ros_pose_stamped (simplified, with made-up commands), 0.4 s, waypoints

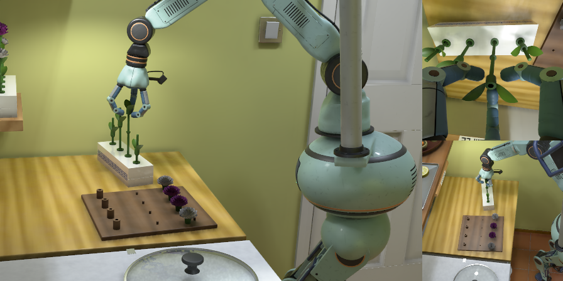R 556 177 185, 12 5 -99, -30 95 1, 26, tips 0 -21 132, 18 11 132, -18 10 132. Base. Camera -255 1771 661, 31 -90 -29, -94 -34 6
pose: {position: {x: 0.5556, y: 0.1765, z: 0.1847}, orientation: {x: -0.149, y: 0.987, z: 0.016, w: 0.063}}
gripper: {position: 0.0259}
thumb: {thumb_x: 0.0000, thumb_y: -0.0212, thumb_z: 0.1322}
index: {index_x: 0.0177, index_y: 0.0106, index_z: 0.1319}
middle: {middle_x: -0.0183, middle_y: 0.0104, middle_z: 0.1324}
base: {forward: 0.0000, left: 0.0000, turn_left: 0.000}

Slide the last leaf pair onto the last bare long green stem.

pose: {position: {x: 0.5544, y: 0.1740, z: 0.1887}, orientation: {x: -0.131, y: 0.991, z: 0.018, w: 0.028}}
gripper: {position: 0.0263}
thumb: {thumb_x: 0.0000, thumb_y: -0.0205, thumb_z: 0.1319}
index: {index_x: 0.0176, index_y: 0.0101, index_z: 0.1329}
middle: {middle_x: -0.0190, middle_y: 0.0107, middle_z: 0.1316}
base: {forward: -0.0001, left: 0.0001, turn_left: 0.000}
